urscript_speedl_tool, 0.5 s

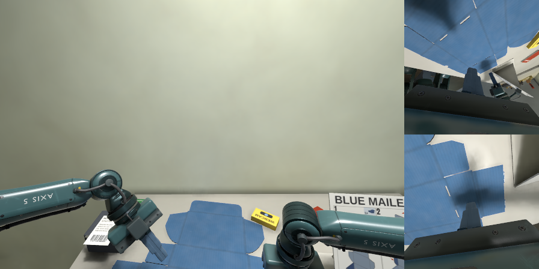R 190 488 279, 0 100 0, 99 0 -17, 0. L -97 411 318, 58 80 -16, 71 -39 59, 0. Base. Head -6 20. Camera 570, 0 33 94, 100 0 0

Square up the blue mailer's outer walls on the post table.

speedl(in_tool([0.000, 0.000, 0.000, 0.00, 0.00, 0.00]), a=5) # right
rq_move(254) # right
speedl(in_tool([0.087, -0.098, -0.007, 0.63, 0.36, 0.88]), a=5) # left
rq_move(255) # left
set_base([0.000, 0.000, 0.000])
set_head([0.00, 0.00])
